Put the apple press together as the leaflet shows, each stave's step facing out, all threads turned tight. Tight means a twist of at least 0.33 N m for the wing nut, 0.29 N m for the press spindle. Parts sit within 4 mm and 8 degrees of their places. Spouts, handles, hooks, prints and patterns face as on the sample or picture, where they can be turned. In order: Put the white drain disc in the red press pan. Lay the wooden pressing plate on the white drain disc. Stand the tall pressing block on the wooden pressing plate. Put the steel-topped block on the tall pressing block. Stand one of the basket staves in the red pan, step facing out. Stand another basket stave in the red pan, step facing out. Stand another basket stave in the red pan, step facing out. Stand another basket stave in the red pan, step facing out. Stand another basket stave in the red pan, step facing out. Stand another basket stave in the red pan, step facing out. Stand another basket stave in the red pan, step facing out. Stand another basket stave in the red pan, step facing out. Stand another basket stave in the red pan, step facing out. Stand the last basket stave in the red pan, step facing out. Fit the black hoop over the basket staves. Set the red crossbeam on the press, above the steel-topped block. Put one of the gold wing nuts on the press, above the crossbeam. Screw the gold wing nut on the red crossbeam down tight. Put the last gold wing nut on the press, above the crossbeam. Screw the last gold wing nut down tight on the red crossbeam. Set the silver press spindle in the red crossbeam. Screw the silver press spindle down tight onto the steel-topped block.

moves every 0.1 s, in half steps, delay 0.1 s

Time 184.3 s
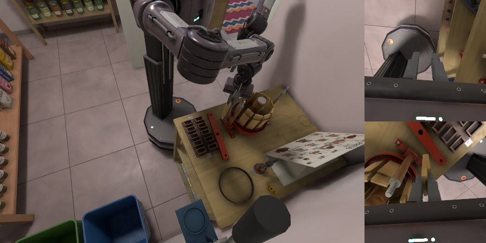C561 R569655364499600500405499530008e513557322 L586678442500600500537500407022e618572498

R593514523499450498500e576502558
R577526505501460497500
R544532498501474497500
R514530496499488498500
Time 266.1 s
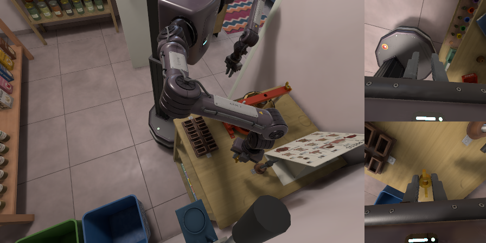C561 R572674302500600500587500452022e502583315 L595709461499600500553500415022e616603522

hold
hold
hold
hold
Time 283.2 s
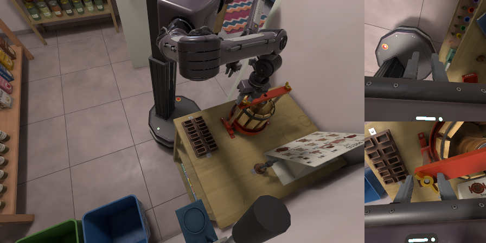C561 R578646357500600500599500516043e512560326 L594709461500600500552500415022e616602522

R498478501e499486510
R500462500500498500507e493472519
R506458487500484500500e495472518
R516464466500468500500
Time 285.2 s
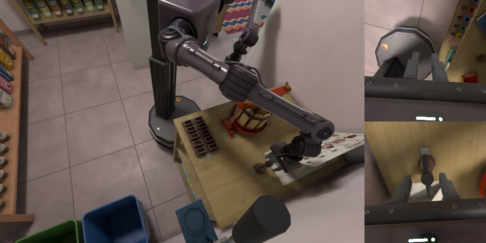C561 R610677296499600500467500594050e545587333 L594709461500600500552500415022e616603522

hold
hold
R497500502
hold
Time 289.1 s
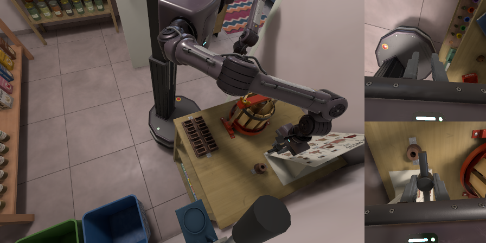C561 R612660311500600499463501593027e541578332 L594709460500600500552500415022e616603522

R491416592e487432525
R491416589e490434533
R492414586e491430541
R491414585e492430550
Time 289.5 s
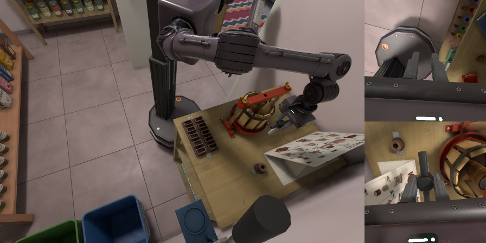C561 R610642330500600499463500593027e536563336 L594709461500600500552500415022e616602522

R492414586e494436554
R491416589e495444555
R491428596e493448559
R490444599e496458553
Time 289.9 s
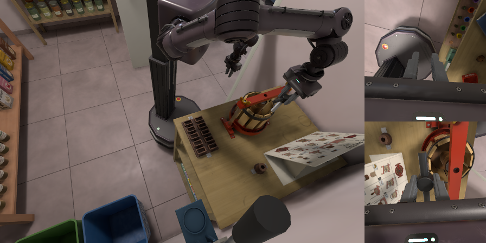C561 R609623350500600500463500593027e533548346 L594709461500600500552500415022e616602522

R489470590e502480532
R491494575e509496513
R493518545e512508500
R496528517e512514492
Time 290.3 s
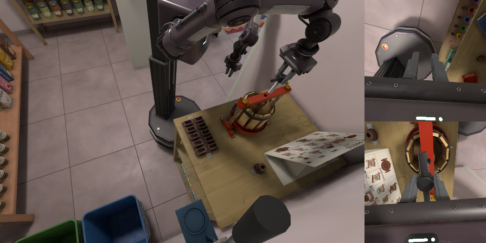C561 R607619368500600499463501593027e532542354 L594709461500600500552500415022e616603522

R497520502e507510493
hold
hold
hold
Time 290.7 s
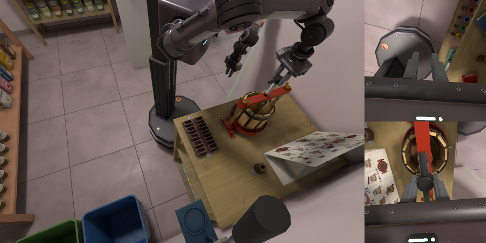C561 R607623369500600500463500593027e533544352 L594709461500600500552500415022e616602522

hold
hold
R498498497
R498500494
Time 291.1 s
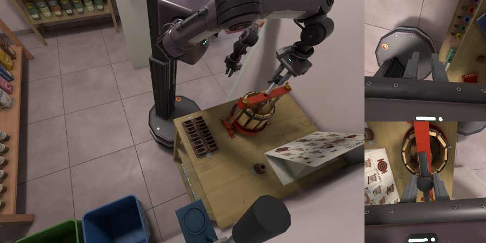C561 R607623369500600500463500593027e533544352 L594709461500600500552500415022e616602522

hold
hold
hold
R496498500
R495502503
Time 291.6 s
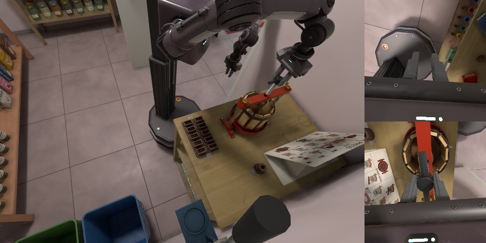C561 R608623369500600500463500593027e533544352 L594709461500600500552500415022e616602522

R495506503
R496508500
R497508499
R497508499502500499500
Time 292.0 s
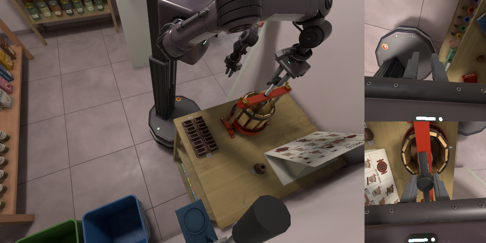C561 R607625369500600500463500593027e533545351 L594709461500600500552500415022e616602522

R496508500
R494510499
R496510500
R497512502
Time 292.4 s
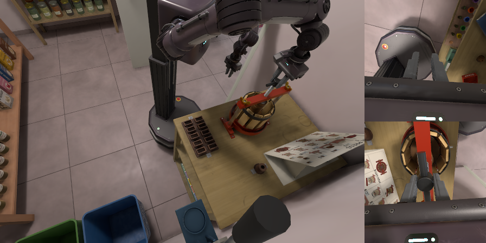C561 R607627369500600500463500593027e533545350 L594709461500600500552500415022e616602522

R497498499
hold
hold
hold
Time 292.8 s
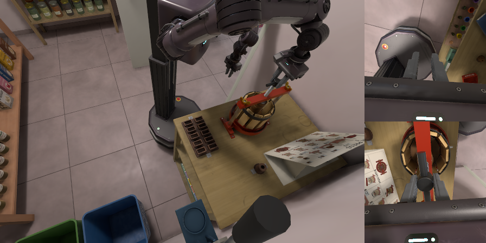C561 R607627369500600500463500593027e533546350 L594709461500600500552500415022e616603522

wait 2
R496498500500530500500
R496498500500562500500e507504500
R496498500501584502500e506504501
R496498500502596499500e507502503
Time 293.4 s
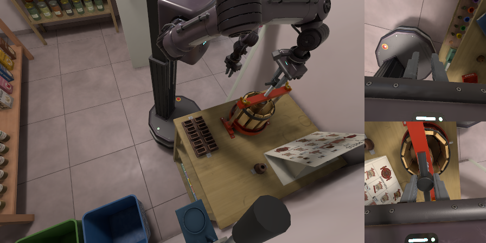C561 R607627369500600500485500599027e534546350 L594709461500600500552500415022e616602522

R496498500503600501500e506504501
R496500500500594500540e503498505
R496500500500558500540
R496498500502520499540
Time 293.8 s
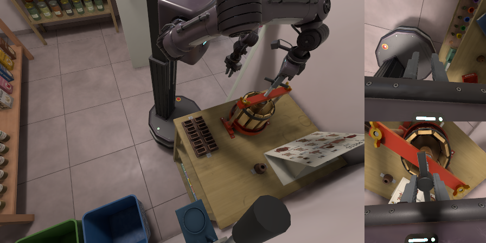C561 R607627369500600499554501584027e534546350 L594709461500600500552500415022e616602522

R496498500502502499540
R497500499500500500540
R497500499500500500528
hold
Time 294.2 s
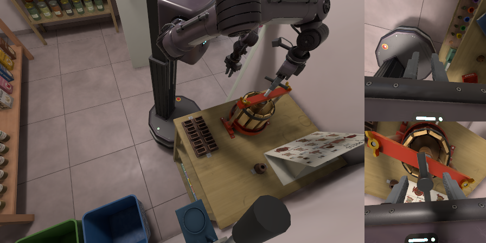C561 R607627369500600500562500579067e534546349 L594709461500600500552500415022e616602522

hold
hold
hold
R496500505
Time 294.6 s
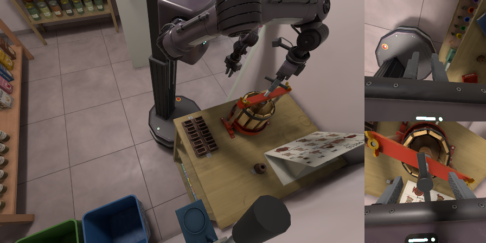C561 R607627369500600500562500579083e533546349 L594709461500600500552500415022e616602522

R488500529500496500500
R481500555500490500500
R486500564500488500500
R498500559500490500500e519494529
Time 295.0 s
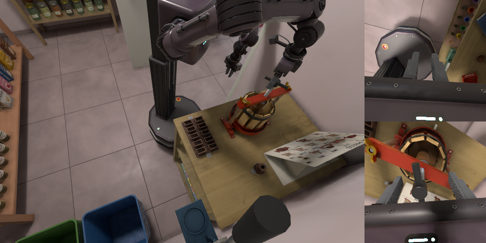C561 R605627375500600500559500581083e534546350 L594709461500600500552500415022e616602522

R512502552500490500500
R527500545500488500500
R537500528500490500500
R546500508502490499500
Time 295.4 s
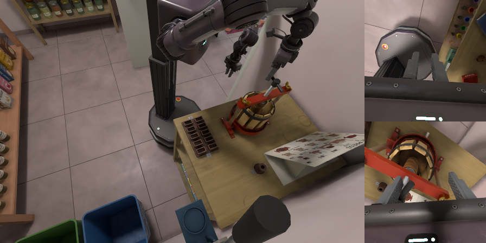C561 R608628387500600499552501585084e539545357 L594709461500600500552500415022e616603522

R546500489502490499500
R541500476500488500500
R533500462500488500500
R520502454499490498500
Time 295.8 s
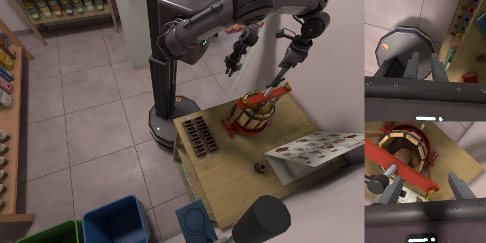C561 R617628387500600500546500589084e545547364 L594709461500600500552500415022e616602521

R498502449501490497500
R479500449502488499500
R462500456500490500500
R450500468499490498500
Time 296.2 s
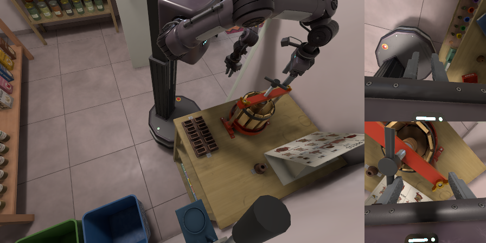C561 R620628376500600500537500593083e543547361 L594709461500600500553500415022e616602521

R442500488499490498500
R436500508500490500500
R439500523499490503500e467486486
R446500530499490503500
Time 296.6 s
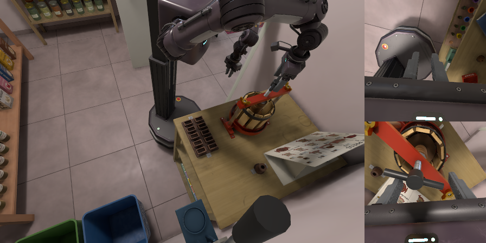C561 R608629373501600500530500595083e534544352 L594709461500600500552500415022e616603522

R463500543500490500500
R483500551500488500500
R502500554500488500500
R517500551500490500500
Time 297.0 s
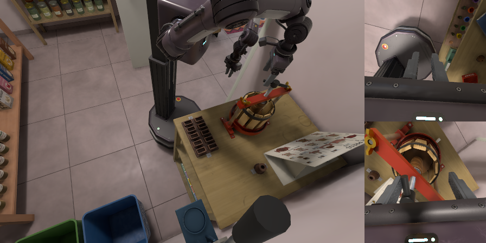C561 R601629381500600499522500598084e531542352 L594709461500600500552500415022e616602522

R533500536500490500500
R542500518500490500500
R549500502502490499500
R548500490502488499500
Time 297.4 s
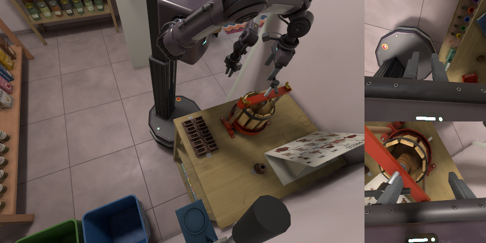C561 R607629389500600499514501599084e538543359 L594709461500600500552500415022e616602521

R538502473500488500500
R526502459500490500500
R510500449500490500500
R490500444500490500500
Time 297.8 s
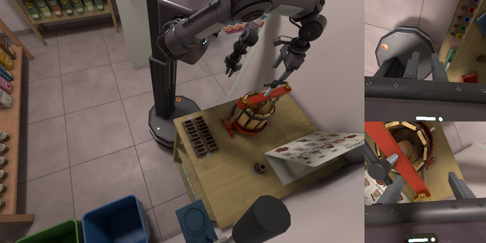C561 R616630385500600500506500600083e542545363 L594709461500600500553500415022e616602521

R472500449501490497500
R457500459499490498500
R445500474500488500500
R439500490500488500500e457486478
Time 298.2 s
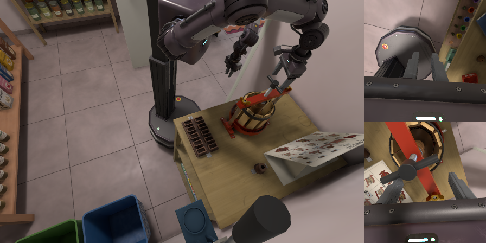C561 R612630374500600500498500600083e537543357 L594709461500600500552500415022e616602521

R437500505500490500500
R440500518498492501500
R454500535498490501500
R472500545500490500500
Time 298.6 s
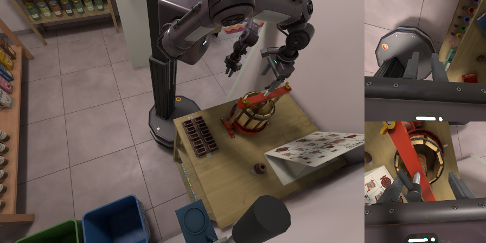C561 R599631375500600500489500599084e527541352 L594709461500600500552500415022e616603522

R486500530
R493500512
hold
hold
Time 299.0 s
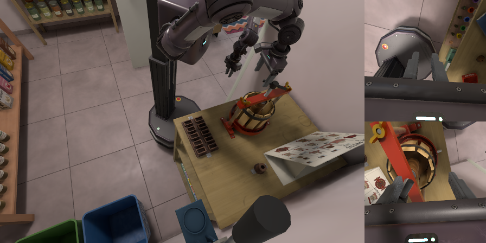C561 R596631381500600499485501599084e526540352 L594709461500600500552500415022e616603522

R497498499
hold
R498498501
hold
R498498501
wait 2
R502498522500494500500
R509498544500490500500
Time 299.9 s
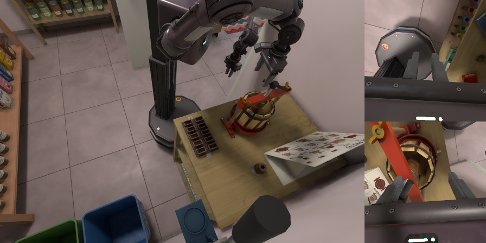C561 R596631381500600500485500599084e526540352 L594709461500600500552500415022e616603522

R524500541500488500500
R538500530500488500500
R546500516500488500500
R547502503502490499500
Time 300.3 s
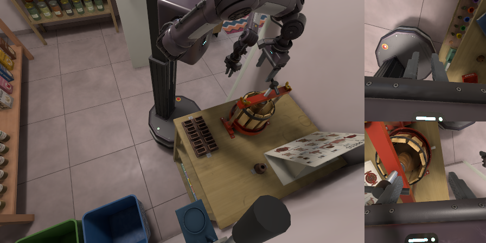C561 R601631389500600500477500597084e532540358 L594709461500600500552500415022e616603522

R542502484501490497500
R532500465499488498500
R519500452500488500500
R506500446500490500500
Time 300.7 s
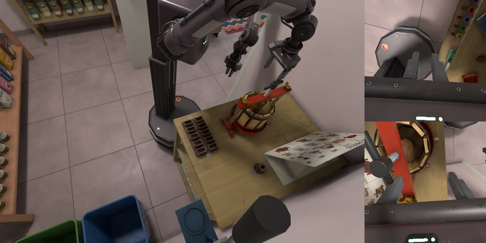C561 R611631386500600500469500595083e538542362 L594709461500600500553500415022e616603522

R486500445499490498500
R466500451499490498500e474500464
R452500462500490500500e468502454
R442500473500490500500e467506452
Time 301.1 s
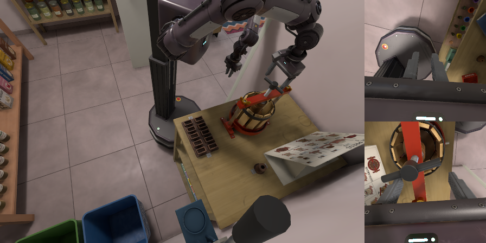C561 R609631375500600500462500592083e534542357 L594709461500600500552500415022e616603522

R437500488500490500500e462504460
R438500504500490500500
R449500524500490500500
R462500541500490500500
